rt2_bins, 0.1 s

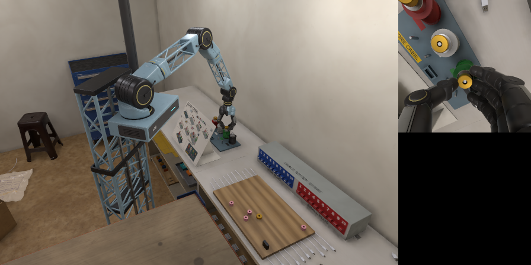R 329 675 112, -1 -1 -100, 98 21 -2, 23, tips 0 -24 176, 30 18 177, 0 23 178, -30 17 177. Base. Camera 759 -1016 1156, -30 79 -53, 94 34 -2

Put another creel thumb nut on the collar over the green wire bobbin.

0 127 128 128 127 128 87 241 128 129 128 128 127 128 128 128 128 128 127 128 128 128 128
